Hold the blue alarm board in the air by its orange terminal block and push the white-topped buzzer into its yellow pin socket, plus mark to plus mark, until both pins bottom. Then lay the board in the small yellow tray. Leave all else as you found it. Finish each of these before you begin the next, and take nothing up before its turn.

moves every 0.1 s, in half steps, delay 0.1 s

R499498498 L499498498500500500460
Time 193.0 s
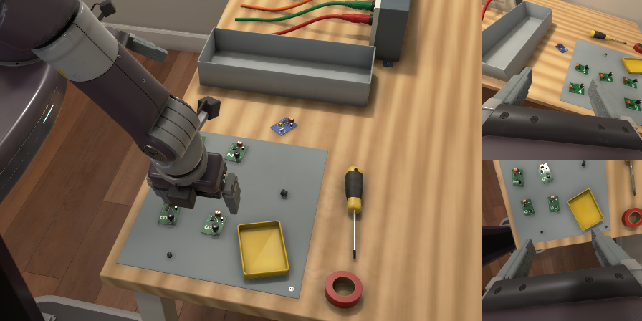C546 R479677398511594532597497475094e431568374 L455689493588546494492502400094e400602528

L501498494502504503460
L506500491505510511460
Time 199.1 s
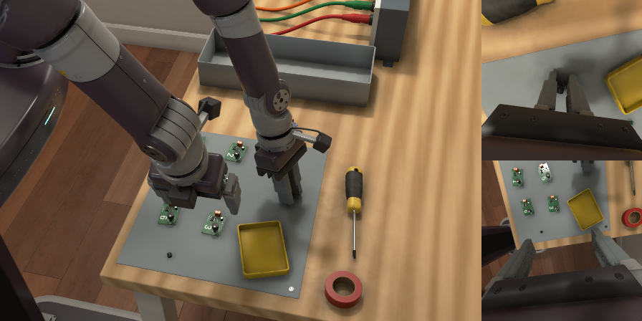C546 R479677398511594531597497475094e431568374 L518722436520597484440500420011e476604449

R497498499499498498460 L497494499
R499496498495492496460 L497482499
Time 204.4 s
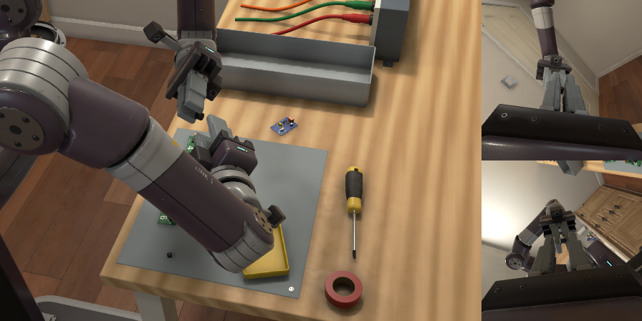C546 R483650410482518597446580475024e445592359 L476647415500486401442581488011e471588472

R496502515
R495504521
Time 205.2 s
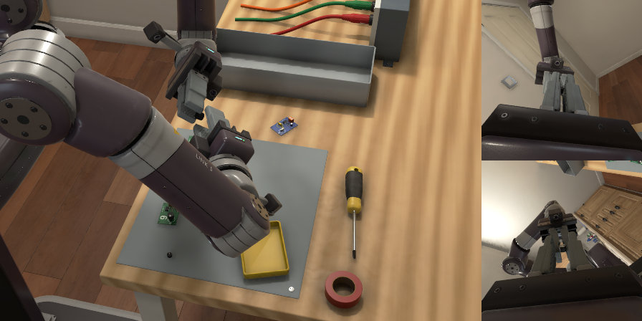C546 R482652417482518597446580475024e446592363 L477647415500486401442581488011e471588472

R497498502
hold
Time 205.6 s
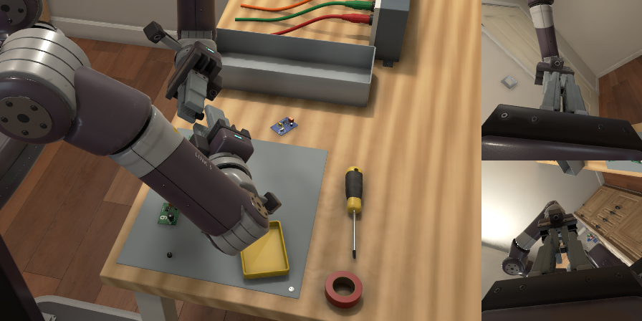C546 R482652417482518597446580475024e445592363 L477647415500486401442581488011e471588472

hold
hold
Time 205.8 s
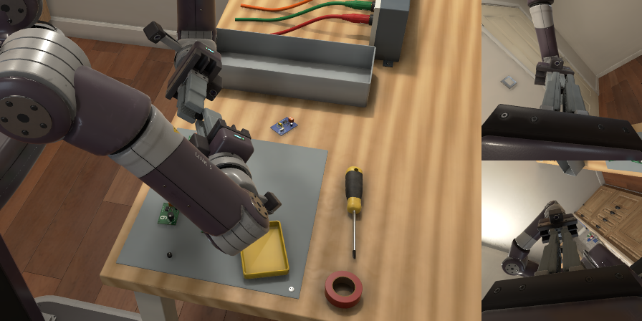C546 R482652417482518597446580475011e446592363 L476647415500486401442581488011e471588472

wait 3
L498498497502500499511
hold
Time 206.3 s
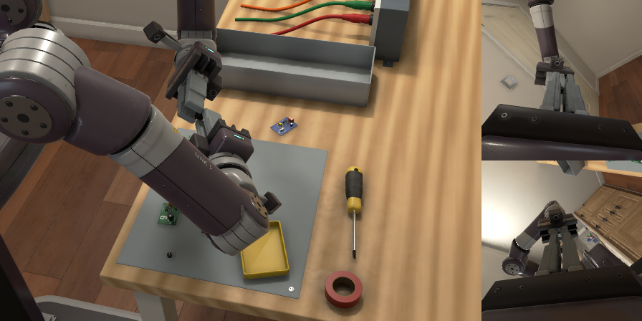C546 R482652417482518597446580475010e446592363 L476647415500486401442581488011e471588472

L497498499
hold
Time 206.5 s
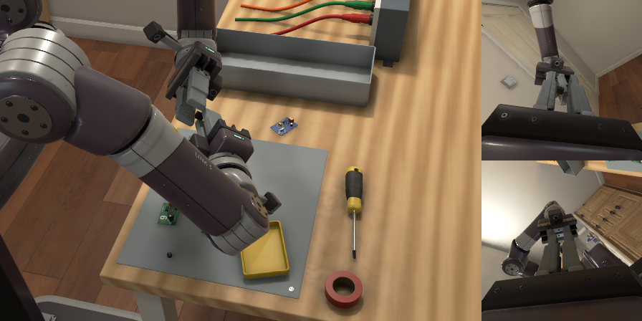C546 R482652417482518597446580475010e446592363 L477647415500486401443581488022e470587472

hold
L495498503
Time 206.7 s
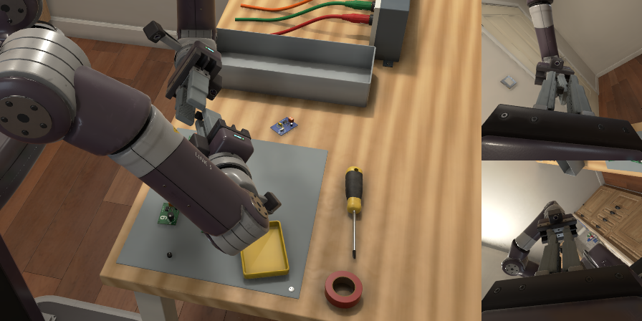C546 R482652417482518597446580475010e446592363 L477647415500486401443581488022e470587472

L495498511
L495498521
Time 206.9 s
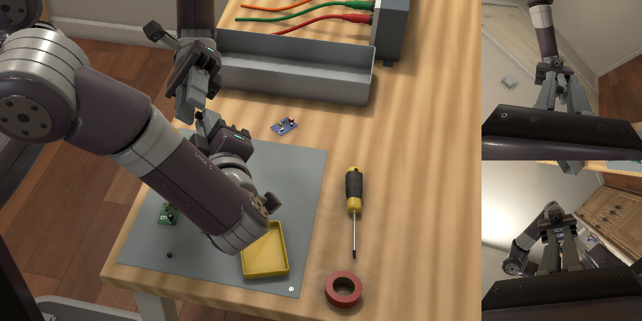C546 R482652417482518597446580475010e446592363 L476647415500486401443581489022e470587472

L495500525499494503500
L497504524500486507500
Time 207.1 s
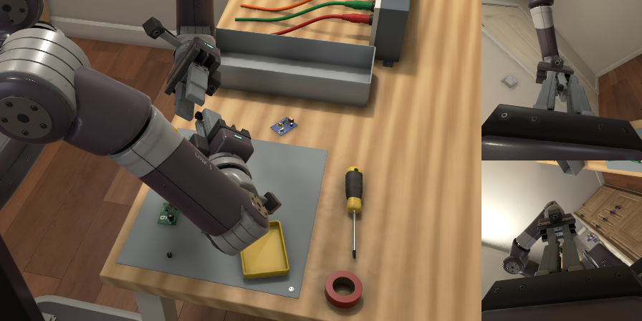C546 R482652417482518597446580475010e446592363 L476647417501486401443581488022e470587474

L502506528504474517500
L506510537511460526500
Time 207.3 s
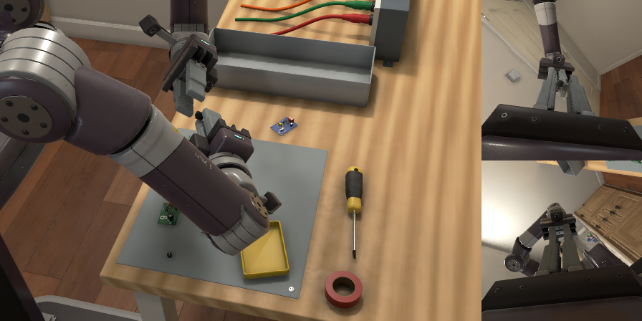C546 R482652417482518597446580475010e446592363 L476648421509487401440579484022e469588477

L511516544519450531540
L514520544526448531540
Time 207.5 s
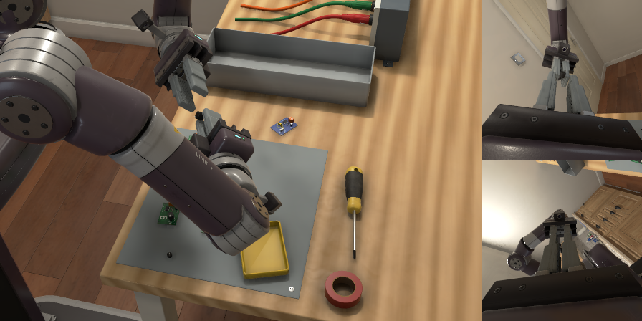C546 R482652417482517597446580475010e446592363 L477649425522491403436574479022e466586482

L518522546533450526531
L520526547539452521500
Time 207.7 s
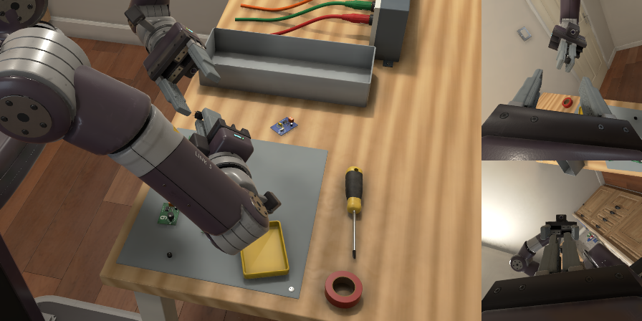C546 R482652417482518597446580475010e446592363 L479651430541503409433569472062e461582486

L523530550549458517500
L525532551554464514500e451430454
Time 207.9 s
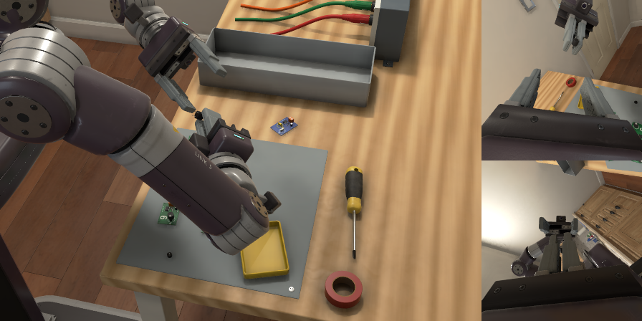C546 R482652417482518597446580475010e446592363 L482655437559524423432567470068e456575486

Re500500500 L528536554560468512500e448438439
L532538556562472513500
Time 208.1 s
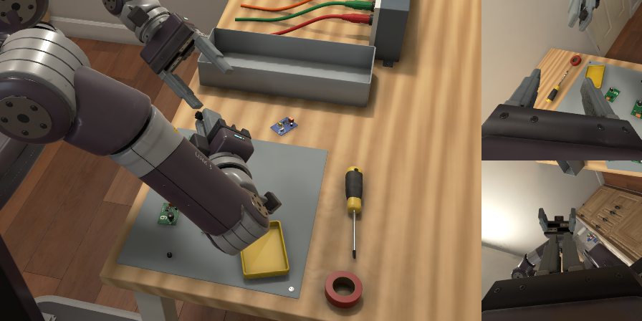C546 R482652417482518597446580475010e446592363 L485659443566541437433569475068e450568482

L534540559564476514500
L536542563564480519500
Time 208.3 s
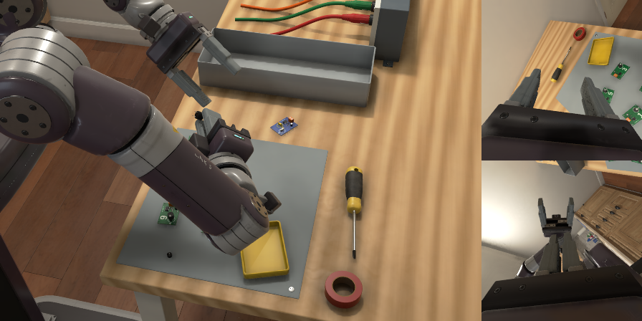C546 R482652417482518597446580475010e446592363 L488664449569557456431571484068e446563476

L540544565559482525500
R497498499 L542544564552480530500
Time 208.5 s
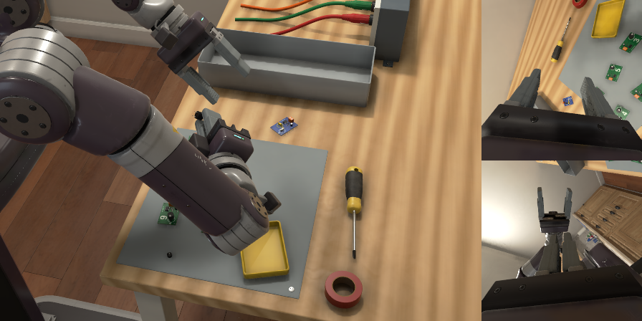C546 R482652417482518597446580475010e446592363 L493669456566570475426568495068e444560470

L538544559541480535500
L535542551523482537500
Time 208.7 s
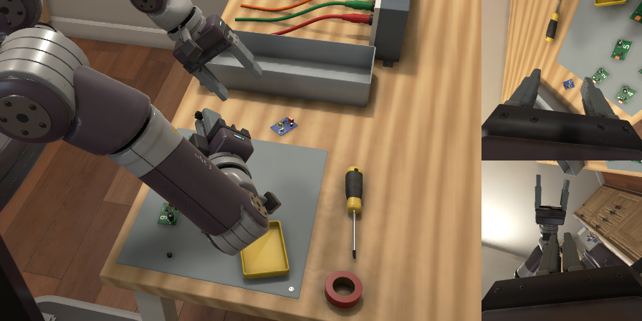C546 R482652417482518597446580475010e446592363 L497674463559581492419559500068e446560466

L534538545511484536500
L530536540504484534500
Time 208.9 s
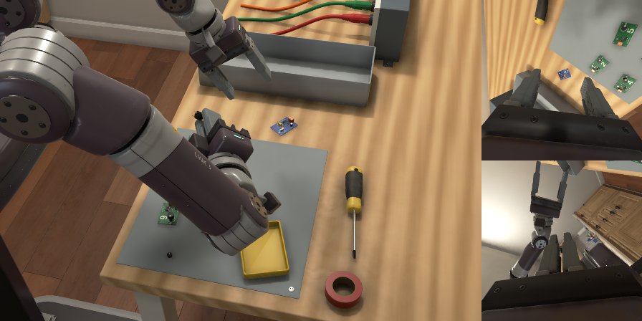C546 R482652417482518597446580475010e445592363 L501679469547588501412547498068e450562465

L527526532501486529500
L522518524499490520500
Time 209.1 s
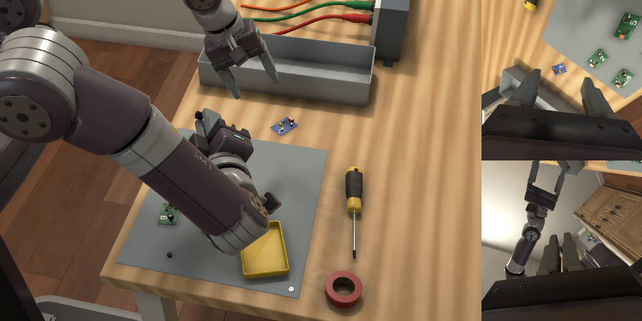C546 R482652417482518597446580475010e445592363 L503683473535594504407535492068e454565466

L513514523497492514500
L511514519496492512500
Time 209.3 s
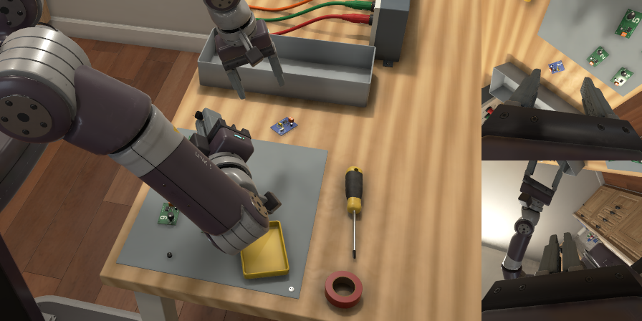C546 R482652417482518597446580475010e445591363 L506685475528596504405528489068e458567467

L513516518495492513500
L518526526491488518500
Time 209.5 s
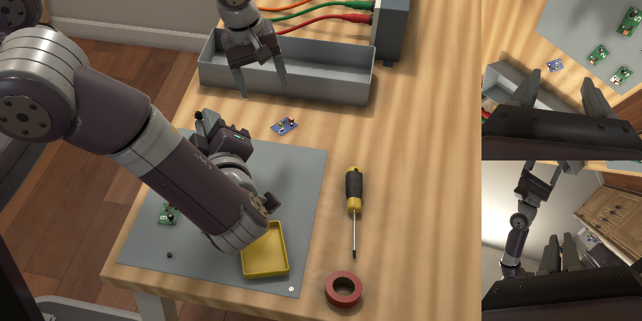C546 R482652417482518597446580475010e445591363 L507687476524597504404524486068e460569469

L524538535483482521500
L529546538474476515500
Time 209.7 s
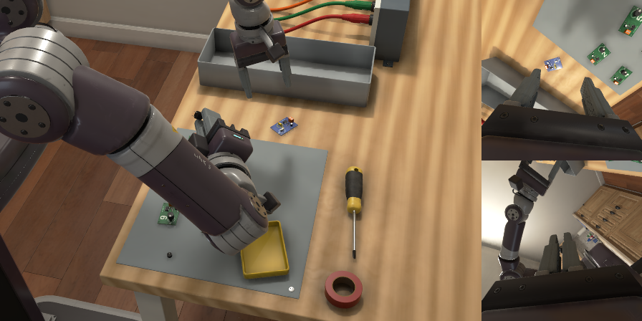C546 R482652417482518597446580475010e445591363 L509689479517599501403517481068e464573471

L531548537466470507500
L527550532458468495500
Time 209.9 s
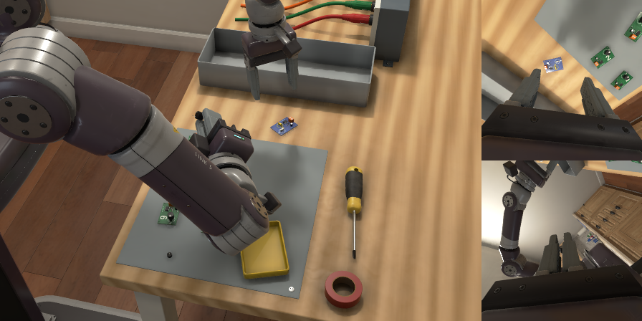C546 R482652417482518597446580475010e445591363 L513696484510599490405506468068e468580477

L528550529454466486500
L524552525456464482500
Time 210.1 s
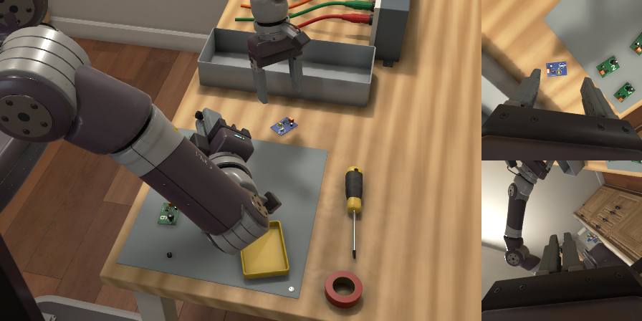C546 R482652417482518597446580475010e445591363 L516702488514596475410501456068e470588485

L521552517462466480500
L517542510473472482500
